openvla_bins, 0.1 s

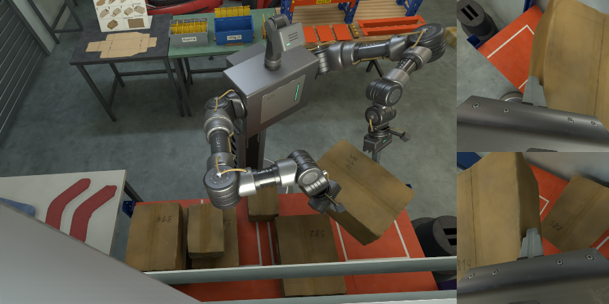R 372 196 956, 56 53 64, -60 79 -12, 0. L 566 42 1039, 20 84 50, -80 43 -42, 0. Base. Camera 1318, -6 -54 -84

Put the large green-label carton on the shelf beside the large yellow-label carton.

128 128 128 128 128 128 0 128 128 128 128 128 128 0 128 128 128
